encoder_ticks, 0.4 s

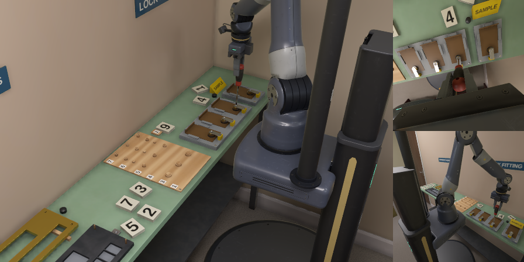R joints 43 25 103 0 52 -44, 328 -254 178, -1 1 -100, 2 -100 -1, 26. Torso joints 473. Base. Camera -260 1253 1008, 37 -74 -57, -89 -46 2
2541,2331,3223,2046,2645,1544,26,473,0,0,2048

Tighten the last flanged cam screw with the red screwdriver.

2548,2336,3224,2054,2641,2059,17,473,0,0,2048
